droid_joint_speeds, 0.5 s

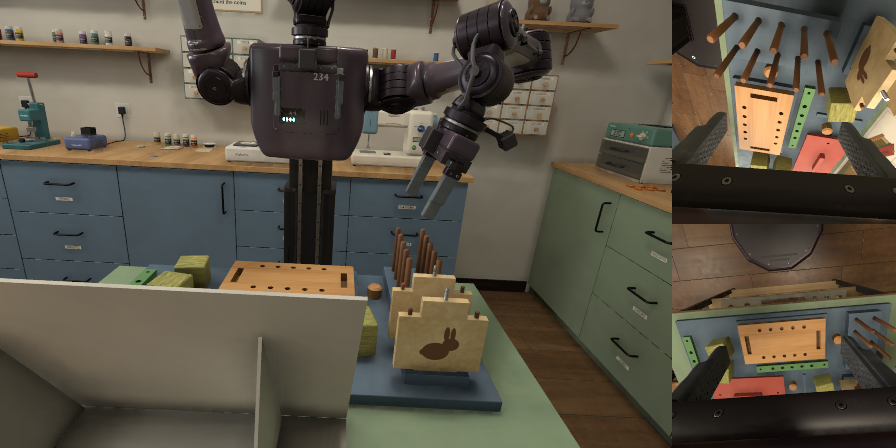R joints 160 13 -110 117 -49 59 -156, 307 20 355, 0 0 -100, 0 100 0, 110. L joints 119 57 -110 99 -78 33 49, 486 231 232, -3 -36 -93, 100 6 -6, 110. Torso joints 724. Base. Camera 1146 89 409, -94 0 -33, -2 100 5

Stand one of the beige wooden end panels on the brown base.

[0.00, 0.00, 0.00, 0.00, 0.00, 0.01, 0.00, 0.00, 0.49, -0.30, -0.55, -0.05, -0.05, 0.00, -0.17, 0.00, -0.002, 0.000, 0.000, 0.000]
